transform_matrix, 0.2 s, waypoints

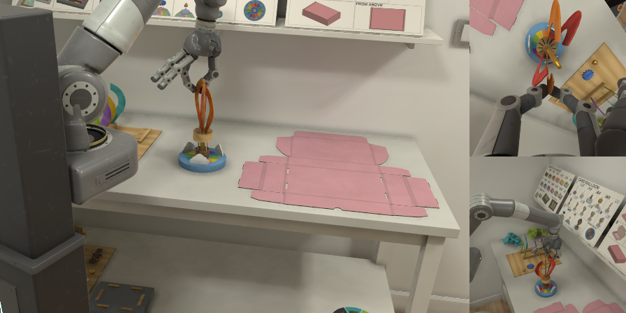R 627 83 230, -4 12 -99, -83 55 9, 0, tips 0 -9 174, 30 125 156, 0 11 175, -30 126 156. Base. Camera -609 -752 666, 80 45 -41, 51 -86 5
matrix: -0.555 -0.831 -0.036 0.627 -0.828 0.548 0.117 0.083 -0.077 0.095 -0.993 0.230; gripper: 0.000; thumb: 0.000 -0.009 0.174; index: 0.030 0.125 0.156; middle: 0.000 0.011 0.175; ring: -0.030 0.126 0.156
base: 0.000 0.000 0.000

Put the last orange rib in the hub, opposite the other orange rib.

matrix: -0.553 -0.824 -0.124 0.628 -0.829 0.559 -0.017 0.085 0.083 0.093 -0.992 0.225; thumb: 0.000 0.001 0.169; index: 0.030 0.124 0.157; middle: 0.000 -0.002 0.169
